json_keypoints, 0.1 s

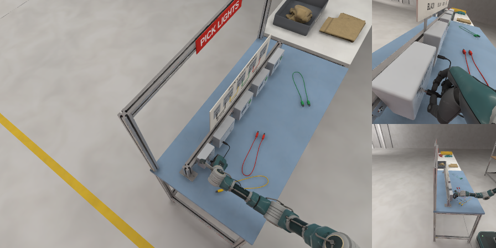R 667 -338 899, 43 -3 -90, -8 -100 0, 1, tips 17 34 106, 21 56 109, 7 45 63, -10 43 56, -22 42 51. Base. Camera 407 111 2252, 35 -37 -86, -82 -56 -9
{"arm": {"points": [615.2, -334.5, 1006.9, 667.7, -328.0, 898.7, 666.0, -348.9, 898.7], "thumb": [16.8, 34.2, 106.5], "index": [21.1, 55.7, 108.7], "middle": [6.7, 44.7, 62.8], "ring": [-10.1, 43.0, 55.8], "little": [-21.8, 41.8, 51.0]}, "base": [0.0, 0.0, 0.000]}

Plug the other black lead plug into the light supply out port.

{"arm": {"points": [617.5, -333.0, 1007.9, 670.3, -326.7, 899.9, 668.8, -346.6, 899.8], "thumb": [19.8, 51.2, 97.5], "index": [22.1, 39.7, 96.7], "middle": [6.7, 44.5, 62.9], "ring": [-10.2, 43.1, 55.4], "little": [-21.5, 41.8, 51.1]}, "base": [0.1, 0.0, 0.000]}
